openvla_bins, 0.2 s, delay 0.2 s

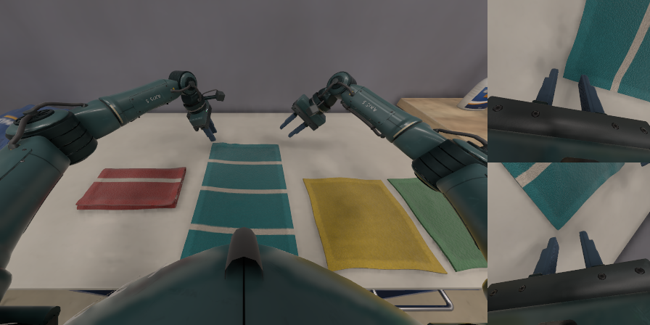R 163 -122 608, -56 47 69, -74 -65 -17, 34. L -119 -109 628, 26 57 78, 1 81 -59, 34. Base. Head 0 46. Camera 1253, 0 -70 -72

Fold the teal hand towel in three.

125 128 126 111 147 141 80 127 126 125 126 129 129 85 128 128 128 128 128
